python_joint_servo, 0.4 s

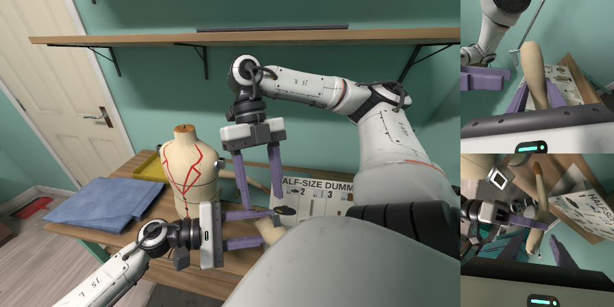R joints 134 74 -113 122 -44 108 82, 237 -285 324, -41 19 -89, -46 -88 3, 68. L joints 58 -2 -85 83 -38 45 -132, 208 -288 246, -62 -78 -6, -51 46 -73, 44. Torso joints 385. Base. Head -47 33. Camera 131 -65 594, 57 -61 -55, -73 -68 0
right.servo_j([2.334, 1.295, -1.973, 2.123, -0.759, 1.881, 1.426])
right.gripper.move(0.068)
left.servo_j([1.015, -0.035, -1.490, 1.443, -0.668, 0.791, -2.298])
left.gripper.move(0.044)
torso.move(0.385)
base.move(0.000, 0.000, 0.000)
head.move(-0.819, 0.581)

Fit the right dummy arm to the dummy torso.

right.servo_j([2.275, 1.385, -1.939, 2.064, -0.951, 1.858, 1.033])
left.servo_j([1.081, 0.113, -1.552, 1.682, -0.651, 0.521, -2.008])
left.gripper.move(0.034)
